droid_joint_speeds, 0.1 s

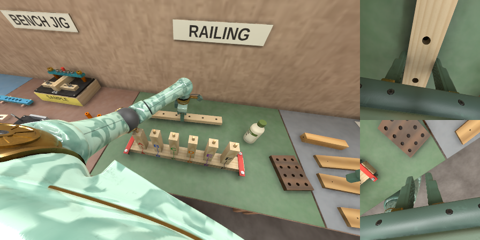R joints 99 71 -94 115 -124 108 16, 409 -348 1059, 0 0 -100, -11 -99 0, 21. L joints 48 21 -38 67 78 -117 -8, 543 244 856, 0 0 -100, -94 -35 0, 45. Torso joints 386. Base. Head 28 52. Camera 118 36 1416, 55 29 -78, 47 -88 0

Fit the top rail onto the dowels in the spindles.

[0.00, -0.02, 0.00, -0.02, 0.00, 0.00, 0.00, 0.81, -0.05, 0.21, -0.03, 0.88, 0.77, -0.86, 0.98, 0.68, 0.000, 0.000, 0.000, 0.00, 0.00, 0.00]
